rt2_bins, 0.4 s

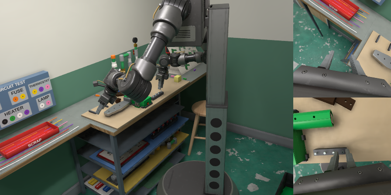R 287 -304 73, 20 -5 -98, -24 -97 0, 22. L 479 290 186, 57 0 -82, 0 -100 0, 50. Base. Camera -134 1411 797, 27 -87 -41, -96 -26 -8

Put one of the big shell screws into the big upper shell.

0 128 127 115 128 128 128 204 128 128 128 128 128 128 139 128 128 128
